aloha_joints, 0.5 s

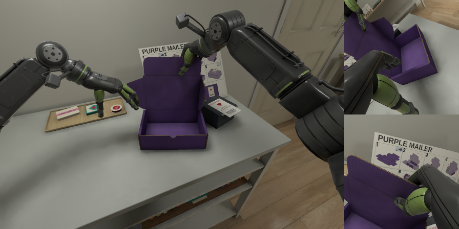R joints 97 0 -65 49 72 -63 36, 645 112 230, 2 38 -92, 94 31 15, 0, tips 16 39 123, 22 51 126, 5 50 123, -13 47 122, -27 48 109. L joints 71 63 -47 90 109 -81 -38, 490 291 142, 6 -13 -99, -43 89 -14, 96, tips 15 12 123, 21 -105 125, 4 -106 125, -13 -107 122, -28 -104 102. Torso joints 256. Base. Head 13 37. Camera 105 21 458, 77 18 -61, 22 -97 0
[1.245, 1.092, -0.817, 1.568, 1.909, -1.418, -0.659, 1.00, 0.015, 0.012, 0.123, 0.021, -0.105, 0.125, 0.004, -0.106, 0.125, -0.013, -0.107, 0.122, -0.028, -0.104, 0.102, 1.687, -0.002, -1.143, 0.861, 1.255, -1.108, 0.627, 0.00, 0.016, 0.039, 0.123, 0.022, 0.051, 0.126, 0.005, 0.050, 0.123, -0.013, 0.047, 0.122, -0.027, 0.048, 0.109, 0.256, 0.000, 0.000, 0.000, 0.225, 0.653]

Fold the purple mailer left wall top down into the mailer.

[1.257, 1.080, -0.821, 1.541, 1.902, -1.431, -0.660, 1.00, 0.015, 0.007, 0.124, 0.021, -0.099, 0.125, 0.004, -0.100, 0.125, -0.013, -0.101, 0.122, -0.028, -0.100, 0.105, 1.680, -0.018, -1.148, 0.832, 1.259, -1.111, 0.611, 0.01, 0.019, 0.069, 0.108, 0.019, 0.031, 0.116, 0.005, 0.045, 0.120, -0.011, 0.043, 0.119, -0.028, 0.049, 0.109, 0.255, 0.000, 0.000, 0.000, 0.226, 0.654]
